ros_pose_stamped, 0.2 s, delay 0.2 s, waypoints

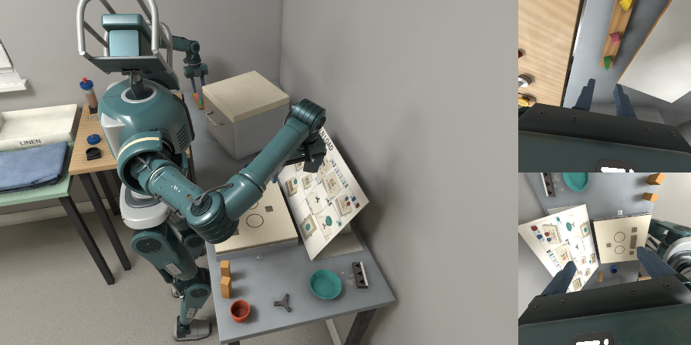R 416 -309 391, -2 18 -98, -99 -13 0, 110. L 218 660 114, 4 -20 -98, 98 22 0, 34. Base. Camera 176 -957 1038, 16 71 -69, 98 -21 0
right_pose: {position: {x: 0.4155, y: -0.3086, z: 0.3913}, orientation: {x: -0.749, y: 0.656, z: 0.070, w: 0.062}}
right_gripper: {position: 0.1100}
left_pose: {position: {x: 0.2185, y: 0.6605, z: 0.1139}, orientation: {x: 0.622, y: 0.776, z: -0.067, w: 0.079}}
left_gripper: {position: 0.0345}
base: {forward: 0.0000, left: 0.0000, turn_left: 0.000}

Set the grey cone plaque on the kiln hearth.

right_pose: {position: {x: 0.4692, y: -0.3432, z: 0.3642}, orientation: {x: -0.636, y: 0.763, z: 0.067, w: 0.089}}
left_pose: {position: {x: 0.2141, y: 0.6674, z: 0.0999}, orientation: {x: 0.640, y: 0.762, z: -0.065, w: 0.078}}
base: {forward: 0.0003, left: -0.0003, turn_left: 0.000}
